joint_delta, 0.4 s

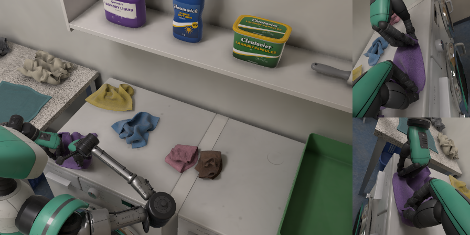R joints 83 46 -63 133 75 -73 19, 384 -4 907, 0 0 -100, 42 91 0, 0, tips 17 37 125, 21 51 126, 5 51 124, -12 43 120, -27 49 110. L joints 48 72 -35 142 80 -63 1, 382 121 868, 2 -4 -100, -50 87 -4, 0, tips 14 -38 125, 20 -51 126, 6 -52 127, -12 -47 122, -28 -49 109. Torso joints 161. Base. Camera -224 -719 2066, 62 30 -72, 44 -90 0

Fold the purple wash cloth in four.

R501499500500500499500500t504539479i497477489m500491495r500499499l500500500 L505499502499506491500500t506459477i498524488m499514492r500500500l500500500 B500500500
